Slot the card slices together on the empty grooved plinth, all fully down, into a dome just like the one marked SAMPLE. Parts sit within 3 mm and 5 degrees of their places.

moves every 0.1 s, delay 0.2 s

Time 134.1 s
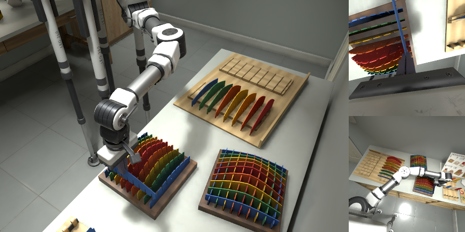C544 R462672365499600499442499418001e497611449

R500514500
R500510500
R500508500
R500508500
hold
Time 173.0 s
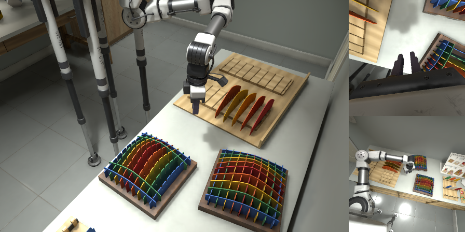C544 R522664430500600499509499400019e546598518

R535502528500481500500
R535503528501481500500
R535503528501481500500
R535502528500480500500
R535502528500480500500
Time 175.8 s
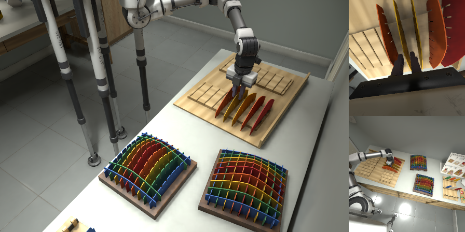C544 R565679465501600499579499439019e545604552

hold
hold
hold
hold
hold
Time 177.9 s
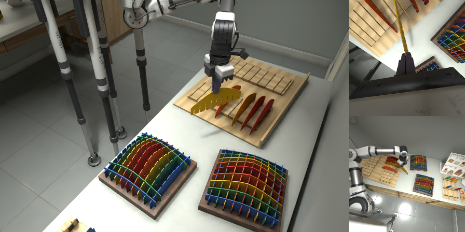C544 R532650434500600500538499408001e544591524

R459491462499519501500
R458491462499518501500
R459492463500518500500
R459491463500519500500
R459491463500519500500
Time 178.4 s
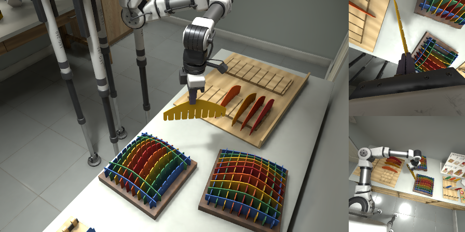C544 R510645414500600499505499400001e539590500

R459491463499518500500
R459492463499518500500
R459491462500518500500
R459491463500519500500
R459492464499518500500
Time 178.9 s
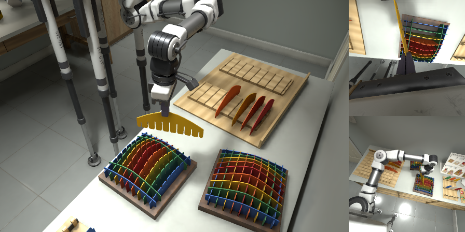C544 R488640394499600500471500404001e525591476

R461494465499517500500
R467498470500515500500
R475503477500512500500
R485508486499507500500
R493509494499503500500
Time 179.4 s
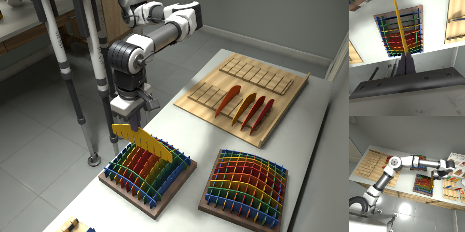C544 R470639377499600500444500417001e507593459

R498506498
hold
hold
hold
hold
R500506500
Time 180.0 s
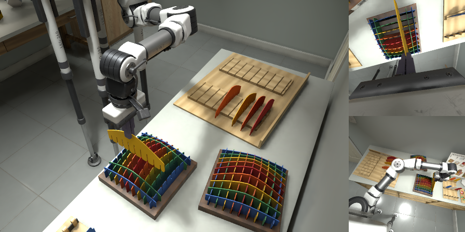C544 R468641376499600499442499418001e506594457

R500513500
R501520500
R501522500
R500519500
R500514500
R500513500
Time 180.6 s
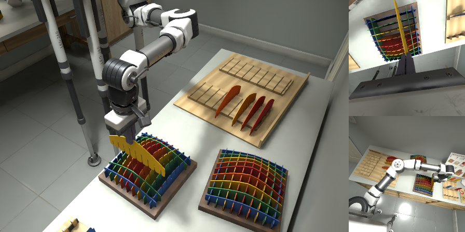C544 R468649376499600499442499418001e508599457

R500515500
R500518500
R500520500
R500522500
R500522500
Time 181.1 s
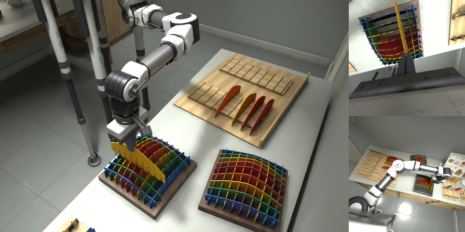C544 R468658376499600499442499418001e509603457

R500520500
R500518500
R500514500
R500510500
R500508500
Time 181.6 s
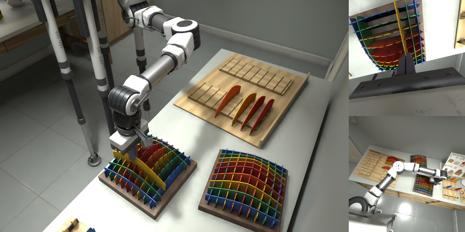C544 R468668376499600500442499418001e509608457

R500507500
R500504500
hold
hold
R500502500
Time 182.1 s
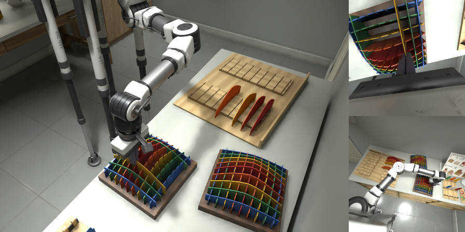C544 R468672375499600499443499418001e510609457

R500504500
R500505500
R500504500500500500510
R500503500500500500508
hold
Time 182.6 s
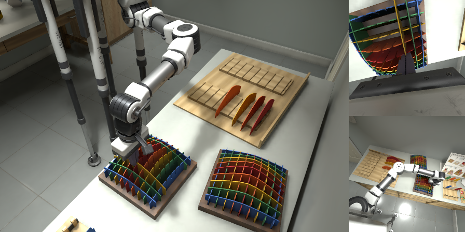C544 R468674376499600499443499418001e510610456

hold
hold
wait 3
R500494500
R500486500
R502474502500499500500
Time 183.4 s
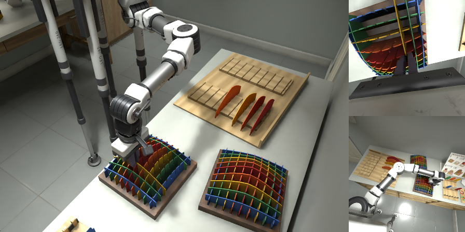C544 R468674376499600499443499418008e510610456

R507467505500497500511
R519469515500492500500
R532479525500487500500
R540491531500484500500e535486534
R543499533500482500500
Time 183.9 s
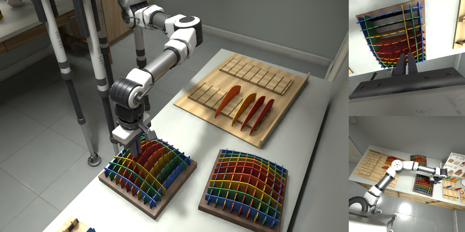C544 R474660380499600499449499414008e516602463

R543503534500482500500
R543504534501482500500
R543504533501482500500
R543504533501482500500
R543504534500482500500
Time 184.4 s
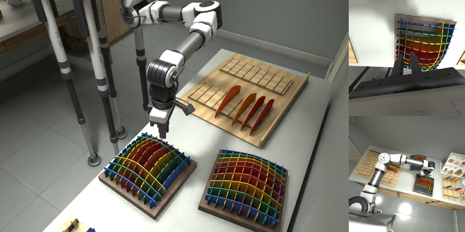C544 R496660398500600499480499402019e533598484

R543503534500482500500
R543503534500482500500
R543503534501482500500
R543504534501482500500
R543504534500483500500
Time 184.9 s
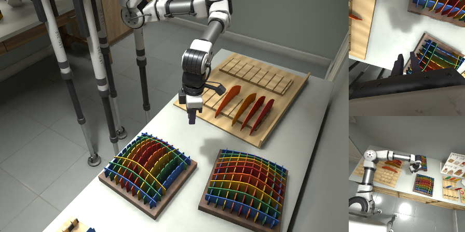C544 R519662416500600498513498401019e543597506

R543504534500483500500
R543504533500482500500
R543504533501482500500
R543504534501482500500
R542503534500482500500
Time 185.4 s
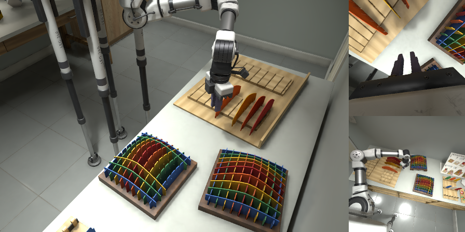C544 R542664434500600499544499410019e546597526

R542503533500482500500
R542504532500483500500
R539506531500484500500
R533510526500486500500
R525512520501490499500
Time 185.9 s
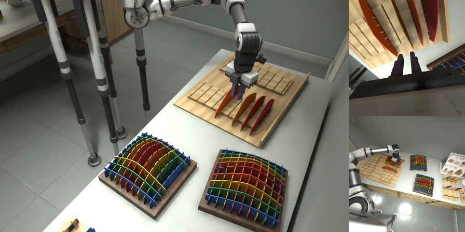C544 R564666451500600499571499429019e546598542

R515512511501494499500
R506510505
hold
R500501500500500500500
hold
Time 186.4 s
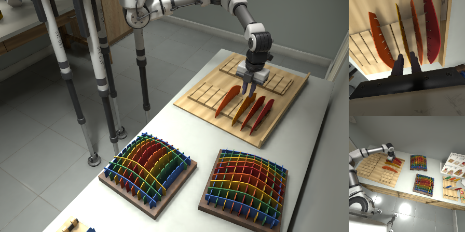C544 R573671459500600500579500439019e546601545

hold
hold
R500504500
R500509500
R500514500
R500515499
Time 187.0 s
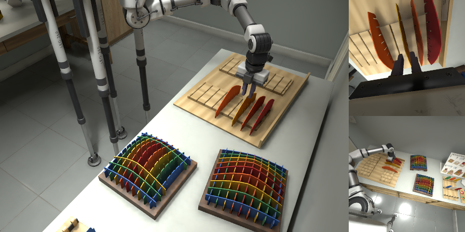C544 R573673459500600500579500439019e546602545

R500513499
R500509500
hold
hold
R500500500500500500482
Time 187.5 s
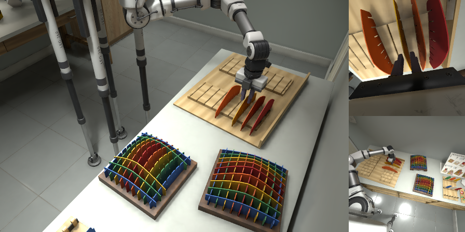C544 R573679459500600500579500439019e547604544

hold
hold
hold
hold
hold
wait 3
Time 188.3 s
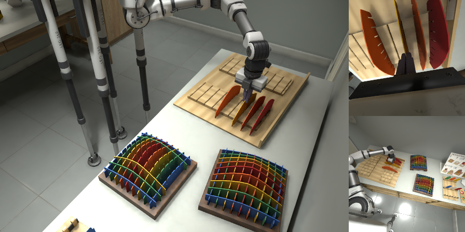C544 R573679459500600500579500439001e547604544

hold
R500493500
R500485500
R498474499
R494468496500502500500
R482468488500509500500
R469473479500515500500
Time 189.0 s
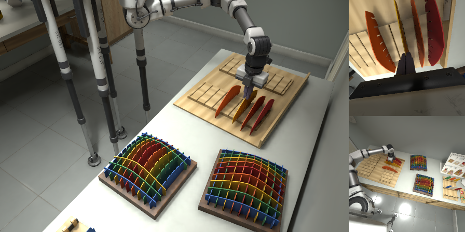C544 R573671458500600499579499439001e546599544

R462480473500518500500
R461485472500519500500
R460487472500519500500
R459488472500520501500
R459488472500520501500
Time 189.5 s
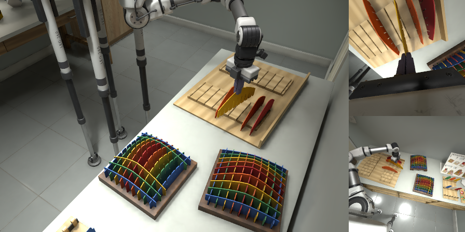C544 R556659446501600499558499419001e545594535

R460488472500519500500
R460487472500519500500
R460487472500519500500
R460487472500519500500
R460487472500519500500
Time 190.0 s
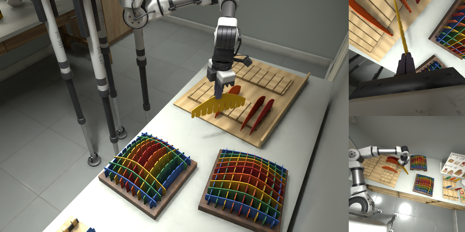C544 R534652431500600499526499403001e544592520

R460488473500520501500
R459488472500520501500
R459488472500519500500
R460487472499519500500
R460487472499519500500
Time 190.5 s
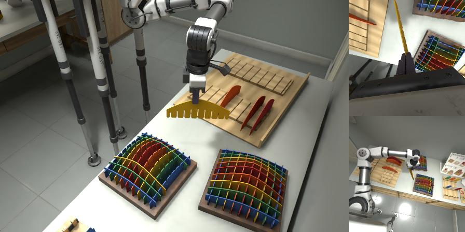C544 R513646416500600499490499401001e539590501

R460488472500519500500
R460489473500519500500
R462490474500518500500
R468495478499516500500
R475501483499512500500
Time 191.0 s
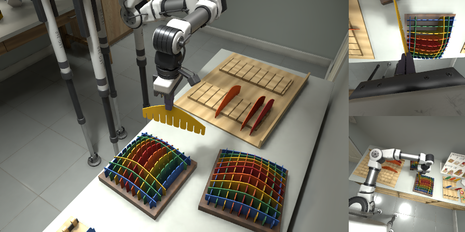C544 R491639402499600499456499410001e529589482

R484506489500507500500
R492508494500504500500
hold
R500502500
hold
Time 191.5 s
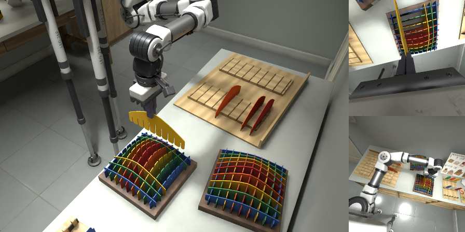C544 R482641395500600499442499418001e525591475

hold
hold
R500506500
R500513500
R500520500
R500523500
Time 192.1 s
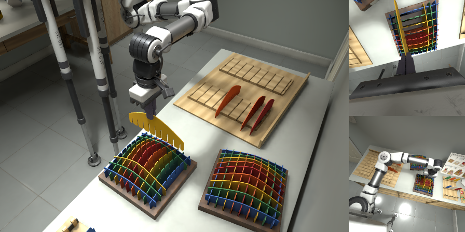C544 R482643395500600499442499418001e525592475

R500519501
R501514501
R500513500
R500514500
R500517500
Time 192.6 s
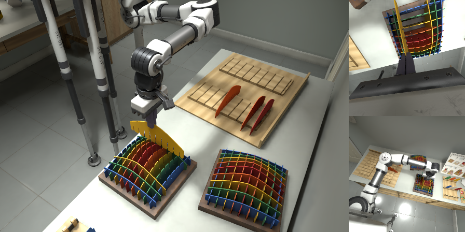C544 R482652395500600499442499418001e526597475

R500521500
R500523500
R500522500
R500520500
R499518500
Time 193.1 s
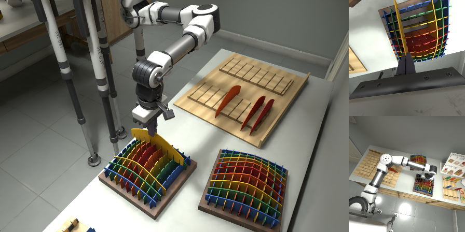C544 R482663395500600499442499418001e527602474

R500513500
R500510500
R500508500
R500507500
R500504500
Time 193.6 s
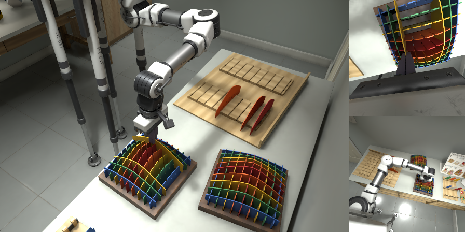C544 R482670395500600499442499418001e528605474

hold
hold
R500502500
R500504500
R500505500
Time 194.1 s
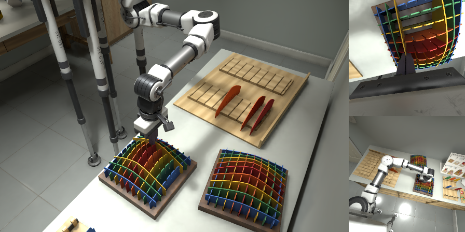C544 R482672395500600499442499418001e528606474

R500505500500500500510
R500503500500500500508
hold
hold
hold
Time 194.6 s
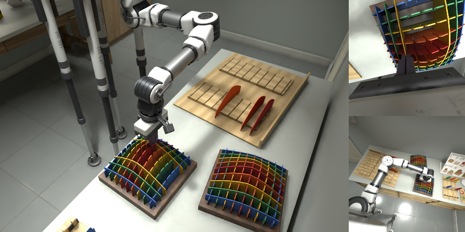C544 R482674395500600499442499418001e528607474

hold
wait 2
R500494500
R501486500
R503474502500498500500
R506466506500496500511
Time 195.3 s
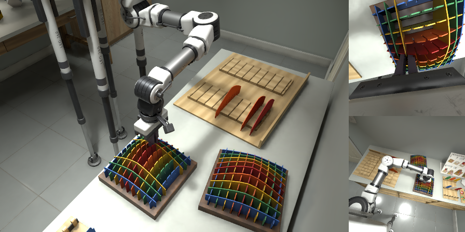C544 R482672395500600499442499418008e528606474

R516469516500491500500
R527479526500485500500
R533491532500481500500
R533499533501481500500
R533503533501481500500
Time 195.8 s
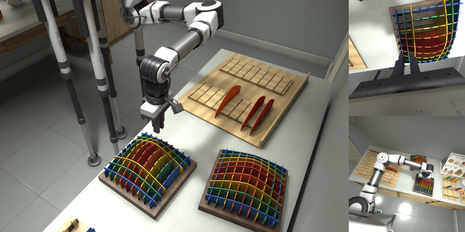C544 R490659403500600498457498410019e534598486

R533503533500481500500
R533503534500480500500
R533503533501481500500
R533504533501481500500
R533504533500481500500
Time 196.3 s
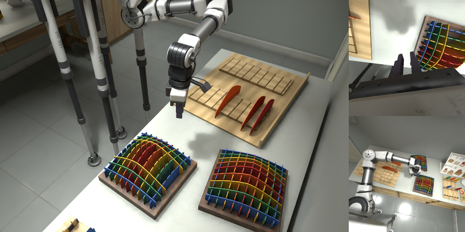C544 R508660421500600499492499400019e543596507

R534503533500481500500
R533502533500481500500e503494540
R533503533500481500500
R533503533500481500500
R533503533501481501500
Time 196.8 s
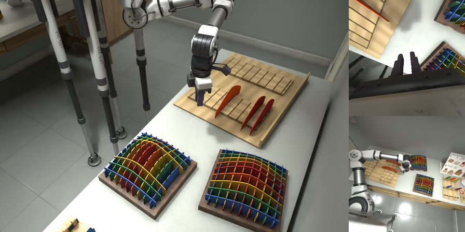C544 R525662439501600499526499404019e546594529

R533503533501481501500
R533503533500480500500
R533503533500480499500
R532504532500481500500
R531506530500483500500
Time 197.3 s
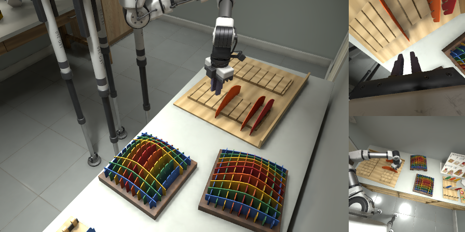C544 R543663456500600499559499419019e544594549

R526509526501485500500
R520511520501488500500
R513511512500493500500
R506510506500497499500
R502506502
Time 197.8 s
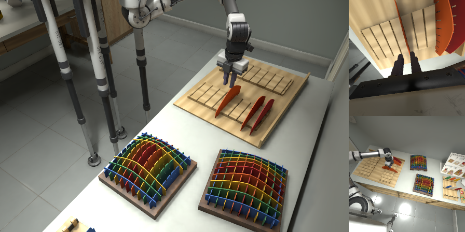C544 R557668470500600500579500438019e541596559

hold
hold
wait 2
R500503500
R500507500
R500511500
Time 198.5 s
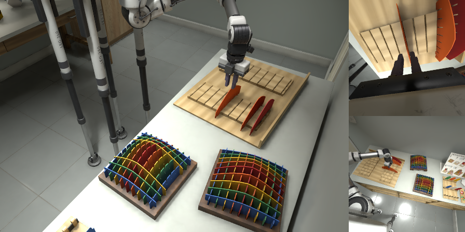C544 R558670471501600500579499439019e541596559

R499513500
R499511500
R500507500
R500503500
R500501500
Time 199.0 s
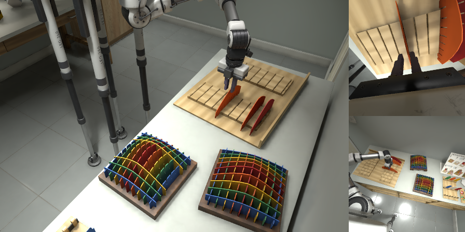C544 R557675471501600500579499439019e542599559

hold
R500500500500500501481
hold
hold
hold
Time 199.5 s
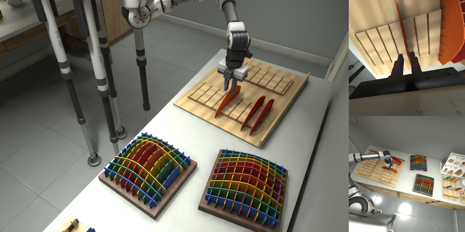C544 R557676471500600500579500439019e542599559

hold
hold
R500500500
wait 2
R500493500
R500485500
R499474498
